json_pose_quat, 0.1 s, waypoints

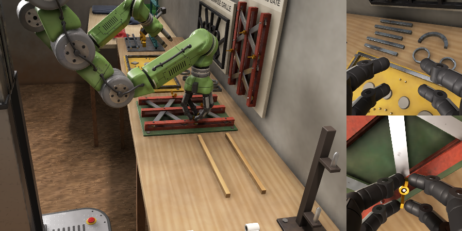R 524 -124 905, 0 0 -100, 78 -62 0, 3, tips 19 -7 146, 18 13 146, -18 7 145, -18 -13 146. L 532 362 1040, 62 45 -64, 32 -89 -31, 36, tips 18 26 147, 18 -26 147, -18 -26 147, -18 26 146. Base. Camera 131 -1098 1447, 27 84 -46, 96 -28 5
{"right": {"position": [0.524, -0.124, 0.905], "rotation": [0.002, -0.901, -0.433, 0.001], "gripper": 0.003, "thumb": [0.019, -0.007, 0.146], "index": [0.018, 0.013, 0.146], "middle": [-0.018, 0.007, 0.145], "ring": [-0.018, -0.013, 0.146]}, "left": {"position": [0.532, 0.362, 1.040], "rotation": [0.211, -0.902, -0.094, -0.366], "gripper": 0.036, "thumb": [0.018, 0.026, 0.147], "index": [0.018, -0.026, 0.147], "middle": [-0.018, -0.026, 0.147], "ring": [-0.018, 0.026, 0.146]}, "base": [0.000, 0.000, 0.000]}

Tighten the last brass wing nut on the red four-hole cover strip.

{"right": {"position": [0.524, -0.124, 0.904], "rotation": [0.002, -0.785, -0.620, 0.002], "gripper": 0.036, "thumb": [0.019, -0.024, 0.146], "index": [0.018, 0.032, 0.145], "middle": [-0.018, 0.023, 0.146], "ring": [-0.018, -0.030, 0.146]}, "left": {"position": [0.532, 0.361, 1.040], "rotation": [0.212, -0.902, -0.094, -0.364], "ring": [-0.018, 0.026, 0.147]}}
